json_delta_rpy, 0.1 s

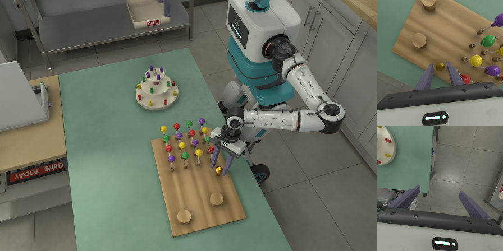R 370 -420 232, 0 0 -100, 0 -100 0, 128. L 380 475 61, 21 15 -97, 58 -82 0, 44. Base. Camera 676 1048 1148, -18 -59 -79, -96 29 0

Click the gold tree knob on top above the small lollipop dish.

{"left": {"position": {"x": 0.1, "y": 0.0, "z": -3.2}}}
